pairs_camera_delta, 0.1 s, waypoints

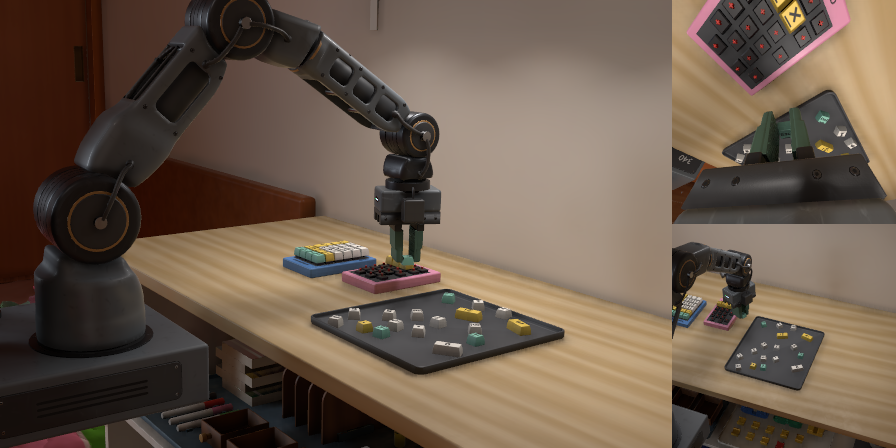R 110 45 1409, -1 98 20, 99 -2 16, 17. Base. Camera 407, 2 -98 -21

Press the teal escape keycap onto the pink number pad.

position x=+3 y=-12 z=+54 rotation rx=-0.4 ry=+24.5 rz=+5.2 grip=-3 | base forward=+0 left=+0 turn_left=+0.0
